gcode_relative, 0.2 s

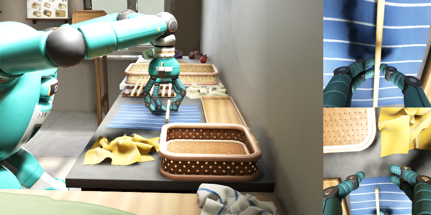R 572 -223 96, 0 0 -100, -100 1 0, 49, tips 0 -34 146, 12 33 147, -12 33 147. L 578 -17 35, 9 0 -100, 100 -1 9, 7, tips 0 13 146, 12 -11 146, -12 -11 146. Base. Camera 609 -1269 391, -4 96 -27, 100 4 0

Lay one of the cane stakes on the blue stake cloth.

T1 G91 G1 X0.0 Y0.0 Z0.0 A0.0 B0.0 C0.0 S49.9
T2 G91 G1 X0.0 Y0.1 Z-5.8 A0.0 B0.0 C0.0 S0.0
